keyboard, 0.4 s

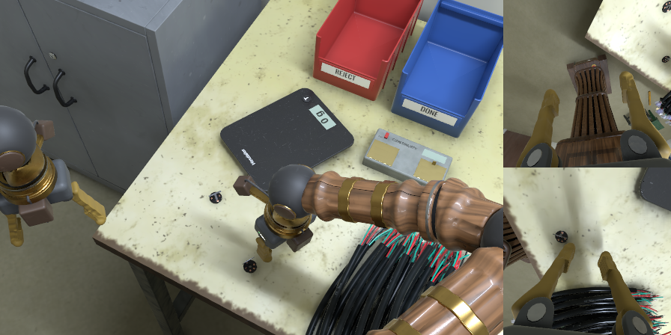R 45 847 381, -6 99 9, 81 0 59, 40. L -274 704 346, 0 100 0, 96 0 29, 100. Camera 897, 0 85 53, 100 0 0

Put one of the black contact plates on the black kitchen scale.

R> a30 r1 s4 e3
